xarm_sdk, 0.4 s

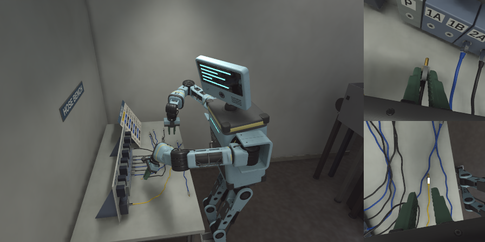R 325 -310 228, 0 -10 -100, -100 4 0, 24. L 531 -30 86, 49 11 -86, 20 -98 -1, 14. Base. Camera 480 1045 1085, -15 -86 -49, -99 16 1
right.set_servo_cartesian([325.1, -310.3, 227.9, -179.8, -5.7, -92.4])
right.set_gripper_position(189)
left.set_servo_cartesian([530.7, -29.6, 86.4, -179.1, -30.1, 10.8])
left.set_gripper_position(104)
base.move(0.0, 0.0, 0.0)

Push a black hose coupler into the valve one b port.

right.set_servo_cartesian([325.2, -310.5, 227.9, -179.8, -5.7, -92.4])
left.set_servo_cartesian([573.0, -48.9, 71.7, -179.1, -30.5, -1.4])
left.set_gripper_position(0)
